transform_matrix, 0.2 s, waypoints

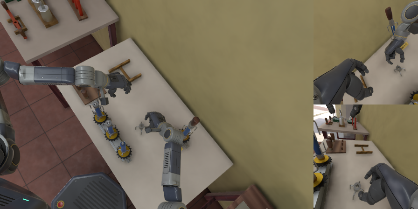R 552 -15 845, -26 33 -91, 78 62 0, 25, tips 15 19 124, 15 74 125, 7 44 74, -10 40 66, -22 39 60. L 544 143 1016, 1 -1 -100, -89 45 -2, 42, tips 15 -19 124, 24 -75 125, 7 -75 125, -10 -40 66, -21 -39 59. Base. Camera 232 -172 1946, 37 15 -92, 59 -80 10
right matrix: -0.564 0.784 -0.260 0.552 0.711 0.621 0.330 -0.015 0.420 0.001 -0.908 0.845; gripper: 0.025; thumb: 0.015 0.019 0.124; index: 0.015 0.074 0.125; middle: 0.007 0.044 0.074; ring: -0.010 0.040 0.066; little: -0.022 0.039 0.060
left matrix: -0.452 -0.892 0.013 0.544 -0.892 0.452 -0.011 0.143 0.004 -0.017 -1.000 1.016; gripper: 0.042; thumb: 0.015 -0.019 0.124; index: 0.024 -0.075 0.125; middle: 0.007 -0.075 0.125; ring: -0.010 -0.040 0.066; little: -0.021 -0.039 0.059
base: 0.000 0.000 0.000

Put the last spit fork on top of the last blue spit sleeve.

right matrix: -0.564 0.784 -0.260 0.552 0.711 0.621 0.330 -0.015 0.420 0.001 -0.907 0.845; middle: 0.007 0.044 0.073
left matrix: -0.357 -0.934 0.011 0.544 -0.934 0.357 -0.001 0.191 -0.002 -0.010 -1.000 0.996; gripper: 0.041
